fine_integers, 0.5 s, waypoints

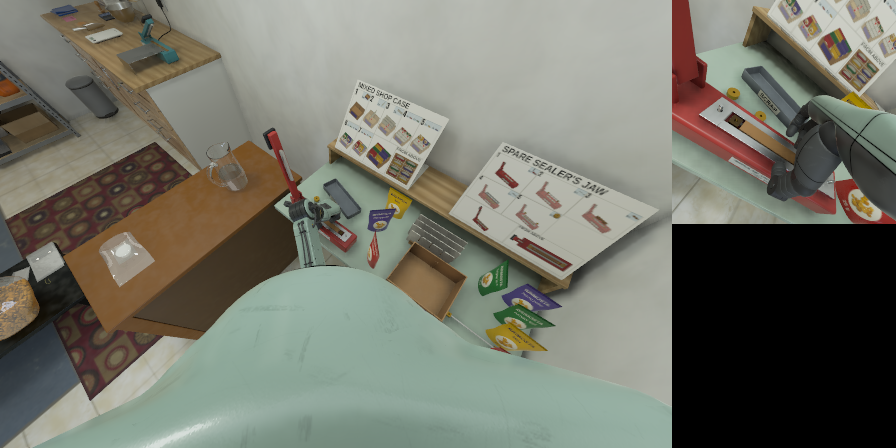R 610 -25 817, 0 0 -100, 68 -74 0, 32, tips 21 21 132, 21 91 133, 8 52 90, -13 48 80. Camera 97 -8 1644, 51 -6 -86, -12 -99 0
60986,-2456,81725,29239,11404,-5,3170,2121,2093,13173,2142,9147,13328,814,5200,8978,-1335,4835,7977

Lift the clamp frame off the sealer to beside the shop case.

61015,-2459,80162,29228,11417,15,3201,2072,2147,13158,2114,9139,13363,815,5202,8989,-1333,4835,7987
